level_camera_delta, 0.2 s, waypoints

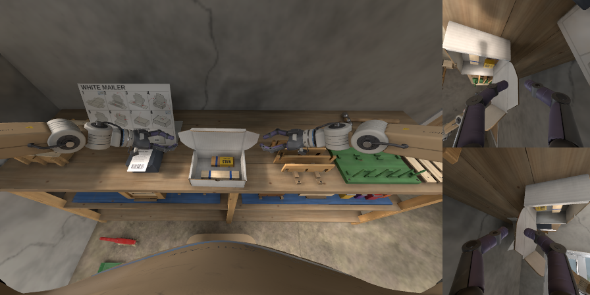R 178 461 389, -73 56 39, -43 7 -90, 27, tips 0 -23 146, 0 21 146. L -201 466 391, 72 58 39, -47 0 88, 28, tips 0 23 146, 0 -22 146. Base. Head 0 52. Camera 618, 0 79 61, 100 0 0

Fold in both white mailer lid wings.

R479504508493505502499t500500500i500500500 L518501508500502500499t500500500i500500500 B500500500
